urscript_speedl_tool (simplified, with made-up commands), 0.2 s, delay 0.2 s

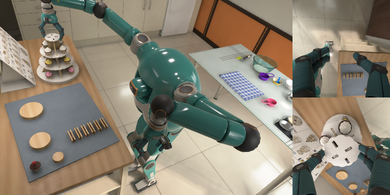R -479 710 1207, -1 100 1, 100 1 -4, 83, tips 0 -50 146, 12 50 146, -12 50 146. L 112 697 453, 0 100 -1, -88 0 -47, 60, tips 0 39 145, 12 -38 147, -12 -38 146. Base. Camera 981, 9 69 72, 99 -13 0

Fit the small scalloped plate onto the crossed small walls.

right: speedl(in_tool([0.001, 0.000, 0.018, 0.00, 0.00, 0.00]), a=5)
right: rq_move(117)
right: set_thumb([0.000, 0.000, 0.000])
right: set_index([0.000, 0.000, 0.000])
right: set_middle([0.000, 0.000, 0.000])
left: speedl(in_tool([0.000, 0.000, 0.000, 0.00, 0.00, 0.00]), a=5)
left: rq_move(135)
left: set_thumb([0.000, 0.000, 0.000])
left: set_index([0.000, 0.000, 0.000])
left: set_middle([0.000, 0.000, 0.000])
set_base([0.000, 0.000, 0.00])
